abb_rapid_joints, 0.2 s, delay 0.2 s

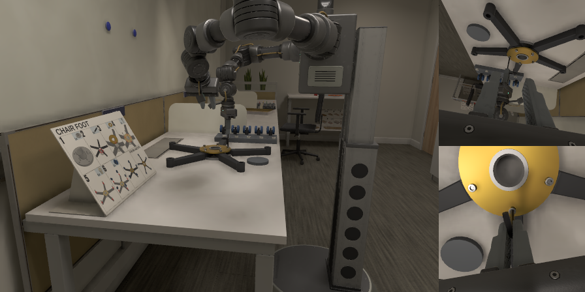R joints 88 21 -114 105 -67 -8 -35, 468 -157 128, 1 0 -100, 48 -88 0, 5. L joints 101 67 -108 116 -44 29 58, 449 267 306, 0 -71 -71, 100 0 0, 30. Torso joints 795. Base. Camera 142 1365 429, 23 -94 -24, -97 -24 0
T_ROB_R: MoveAbsJ [88.4,20.8,-113.6,105.4,-67.0,-8.1,-35.4], vmax, fine, tool0;
T_ROB_R: g_MoveTo 5.2;
T_ROB_L: MoveAbsJ [100.7,67.2,-108.2,115.8,-44.2,28.5,57.7], vmax, fine, tool0;
T_ROB_L: g_MoveTo 29.6;
Set_torso [794.5];
Set_base [0.0,0.0,0.0];

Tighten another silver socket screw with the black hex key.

T_ROB_R: MoveAbsJ [85.0,22.3,-108.4,104.5,-71.7,-9.8,22.4], vmax, fine, tool0;
T_ROB_R: g_MoveTo 0.0;
T_ROB_L: MoveAbsJ [100.6,67.1,-108.2,115.7,-44.1,28.5,57.5], vmax, fine, tool0;
Set_torso [795.4];
